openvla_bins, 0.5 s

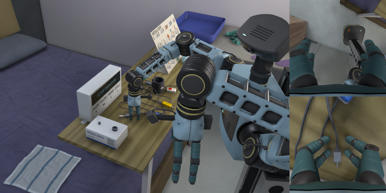R -55 95 1440, -3 81 59, 10 59 -80, 33, tips 19 -25 131, 19 24 131, -19 24 131, -19 -25 131. L 90 139 663, -4 81 58, 6 -58 81, 112, tips 19 66 131, 19 -66 131, -19 -66 131, -19 66 131. Base. Camera 932, 4 -81 -58

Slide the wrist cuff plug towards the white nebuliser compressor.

128 125 127 128 128 128 42 128 135 128 128 121 128 128 123 128 128 133 128 128 128 128 128 128 128 255 128 128 128 128 128 128 128 128 128 128 128 128 128 128 128
